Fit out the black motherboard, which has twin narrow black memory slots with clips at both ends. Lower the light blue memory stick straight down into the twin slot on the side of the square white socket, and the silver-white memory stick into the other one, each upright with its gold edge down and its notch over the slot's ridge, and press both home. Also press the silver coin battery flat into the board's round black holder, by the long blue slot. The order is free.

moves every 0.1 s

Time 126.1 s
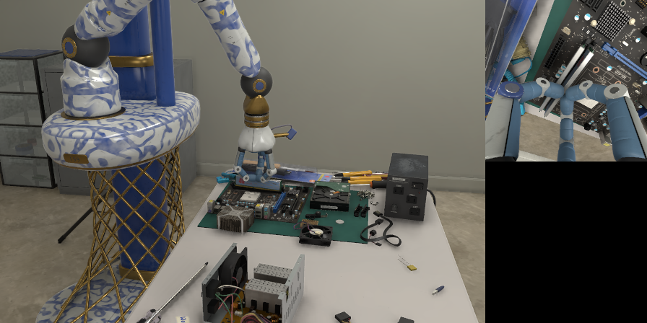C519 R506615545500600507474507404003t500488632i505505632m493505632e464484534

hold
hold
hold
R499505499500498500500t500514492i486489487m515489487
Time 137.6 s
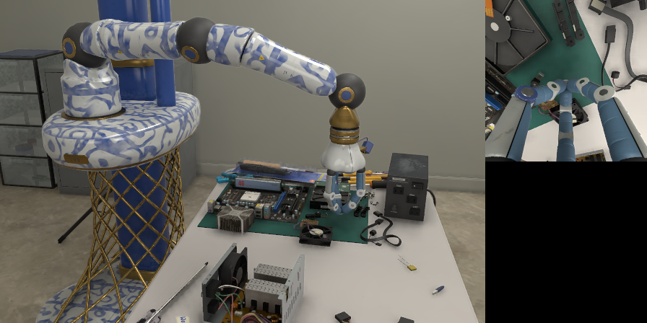C519 R550612501500600499525499403003t500491647i509505647m492504647e476527524

R482478514500494500500
R471485521500491501500
R463493526500489501500e477454489
R459500529501489500500
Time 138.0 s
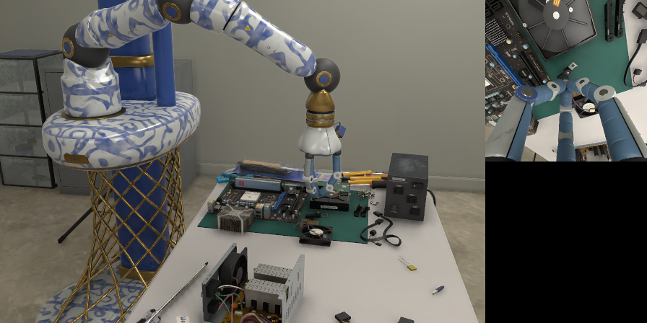C519 R539607509500600498536499407003t500491647i509505647m492504647e468506519

R459504529501490500500
R465509525501492501500
R473512520501494501500
R485509511
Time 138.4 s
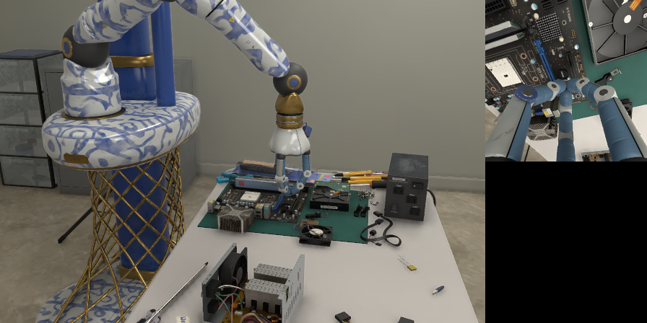C519 R523611520500600499548499412003t500491647i509505647m492504647e462495519

R495503504500499501500
hold
hold
hold
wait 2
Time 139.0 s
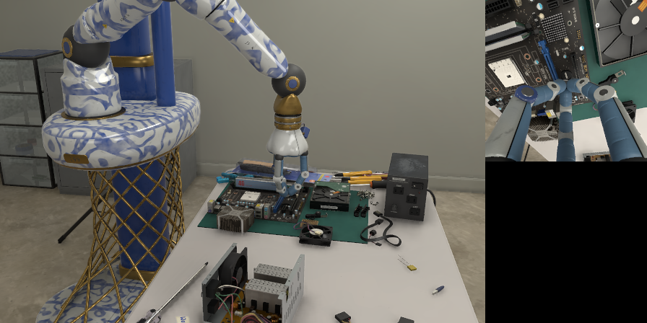C519 R523612521499600499548500412003t500491647i509505647m492504647e462495519

R501500500
hold
hold
hold
R499505500
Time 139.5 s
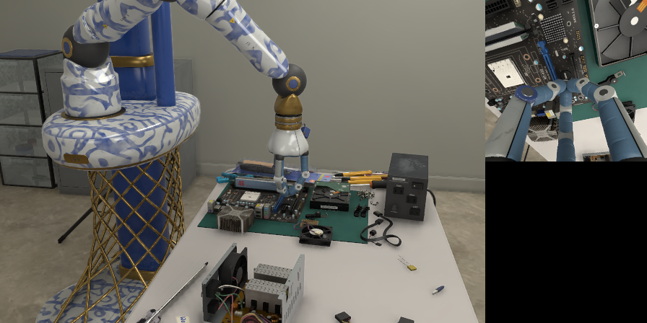C519 R523612521499600499548500412003t500491647i509505647m492504647e463495519

R499511500
R500512500
R500510500
R500507500
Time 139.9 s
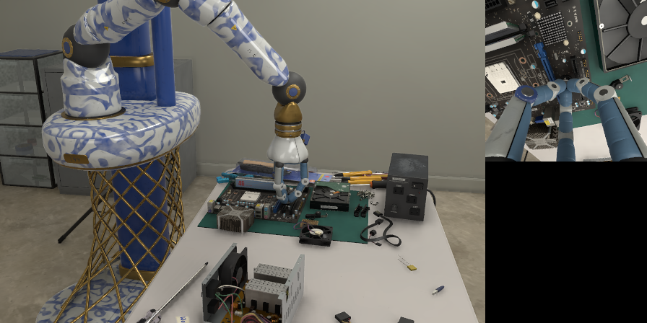C519 R523616521499600499548500412003t500491647i509505647m492504647e464498519

R500505500i489494493
Rt500506497i492496495m508496495
Rt500500499i498499498m502500498
Rt500497500i502502500m498502500
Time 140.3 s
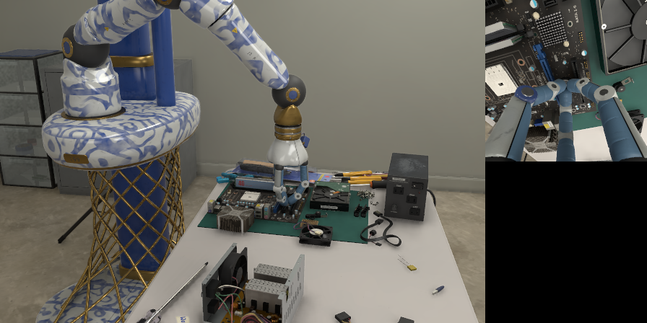C519 R523617521499600499548500412003t500491647i509505646m491504647e465499519

Rt500496500i503502500m497503500
Rt500496500
Rt500498500i504503501
R500499500i504503502m497502501
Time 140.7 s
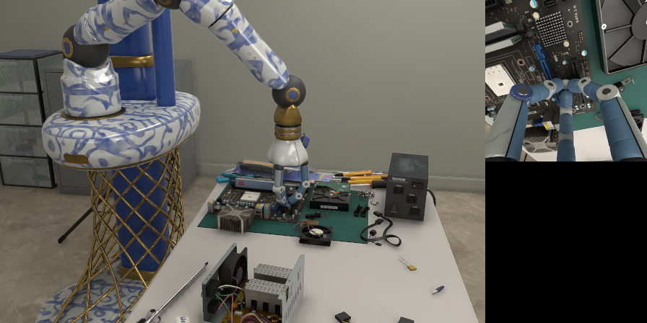C519 R523617521499600499548500412008t500487646i510506645m490506646e465499519

R500498500
R500496500
R500496500m499500500
R499497500i501500500m501499500
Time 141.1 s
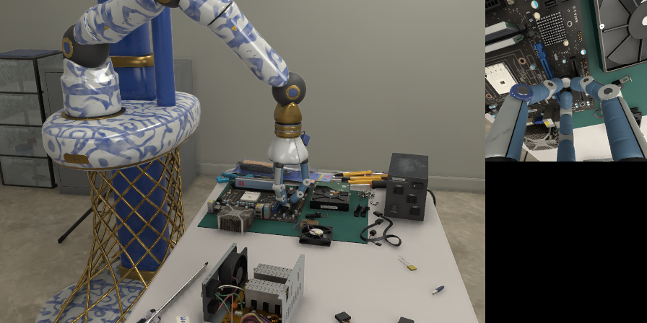C519 R523616521499600499548499412012t500487646i513508647m488507647e464498519

Ri499499500
hold
Rt500502500i497498500m503499500
R500500500t500505500i495497499m505497499
Ri495497499m505497499
